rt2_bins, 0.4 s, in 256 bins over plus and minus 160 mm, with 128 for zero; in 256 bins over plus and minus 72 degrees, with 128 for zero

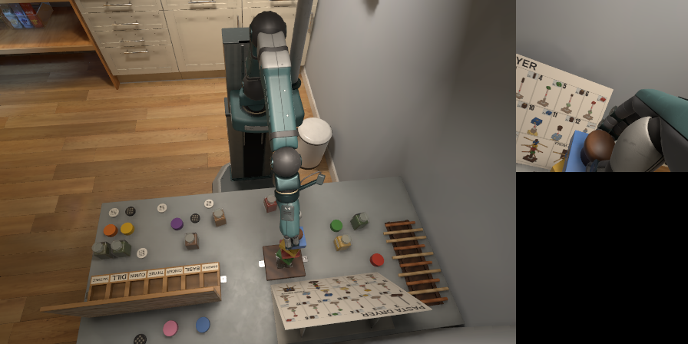R 660 48 336, 8 26 -96, 95 -31 -1, 22, tips 9 28 123, 21 65 125, 4 65 124. Base. Camera 895 -116 1115, -50 9 -86, 12 99 3

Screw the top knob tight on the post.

0 128 128 131 138 125 116 236 128 128 129 128 128 128 128 128 128 128 128 128
